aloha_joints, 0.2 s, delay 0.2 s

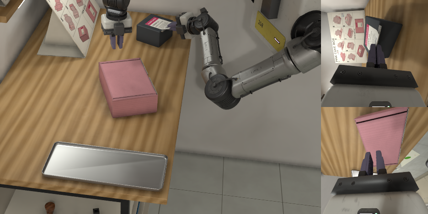R joints 109 20 -114 76 112 -78 -38, 615 -107 189, 0 0 -100, -100 4 0, 12. L joints 45 -17 -86 96 -3 -60 145, 316 -354 88, 48 -79 -37, -25 28 -93, 1. Torso joints 274. Base. Camera 1013 1424 1123, -28 -75 -60, -95 31 5
[0.784, -0.299, -1.505, 1.677, -0.047, -1.052, 2.526, 0.01, 1.898, 0.349, -1.986, 1.329, 1.946, -1.364, -0.657, 0.13, 0.274, 0.000, 0.000, 0.000]

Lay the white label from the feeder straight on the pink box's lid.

[0.783, -0.297, -1.505, 1.680, -0.046, -1.055, 2.525, 0.00, 1.898, 0.349, -1.986, 1.330, 1.947, -1.364, -0.656, 0.13, 0.274, 0.000, 0.000, 0.000]
